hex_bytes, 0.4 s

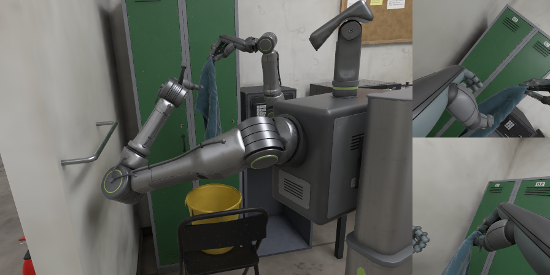R 25 19 1270, -74 64 21, -53 -75 40, 0, tips 21 47 149, 27 63 150, 8 60 151, -15 57 145, -32 60 130. L -69 119 1142, 59 17 79, 78 15 -61, 76, tips 18 -9 148, 25 -102 149, 5 -103 149, -15 -103 145, -33 -106 130. Camera 1400, -2 29 96, 100 6 0

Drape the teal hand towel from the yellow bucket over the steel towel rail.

800800800800800800FFF8008008008008008008008008008008008008008008008038047FA8078127E9559800800800800800800800800800800800800800800800
